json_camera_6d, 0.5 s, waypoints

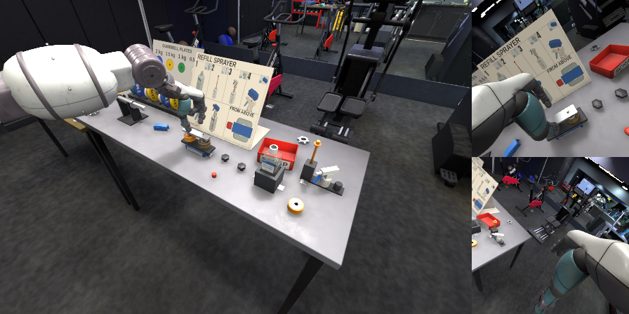R 529 -7 157, -1 74 67, 27 -64 72, 119, tips 21 -14 152, 30 130 154, 6 130 155. L -148 -121 727, 1 75 67, -55 56 -62, 24, tips 21 -27 153, 22 -89 155, 9 -54 92. Base. Head 15 42. Camera 1370, 0 -74 -67
{"right": {"position": [0.529, -0.007, 0.157], "rotation": [-0.964, -0.182, 0.193, 0.265, -0.644, 0.718], "gripper": 0.119, "thumb": [0.021, -0.014, 0.152], "index": [0.030, 0.130, 0.154], "middle": [0.006, 0.130, 0.155]}, "left": {"position": [-0.148, -0.121, 0.727], "rotation": [0.834, 0.363, -0.415, -0.552, 0.558, -0.620], "gripper": 0.024, "thumb": [0.021, -0.027, 0.153], "index": [0.022, -0.089, 0.155], "middle": [0.009, -0.054, 0.092]}, "base": [0.000, 0.000, 0.000], "head": [0.260, 0.732]}

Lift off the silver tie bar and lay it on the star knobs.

{"right": {"position": [0.530, -0.008, 0.156], "rotation": [-0.964, -0.182, 0.194, 0.265, -0.643, 0.718], "gripper": 0.119, "thumb": [0.021, -0.014, 0.152], "index": [0.030, 0.130, 0.154], "middle": [0.006, 0.130, 0.155]}, "left": {"position": [-0.150, -0.114, 0.735], "rotation": [0.835, 0.366, -0.412, -0.551, 0.560, -0.619], "gripper": 0.025, "thumb": [0.021, -0.027, 0.153], "index": [0.022, -0.089, 0.154], "middle": [0.009, -0.055, 0.092]}, "base": [0.000, 0.000, 0.000], "head": [0.261, 0.732]}
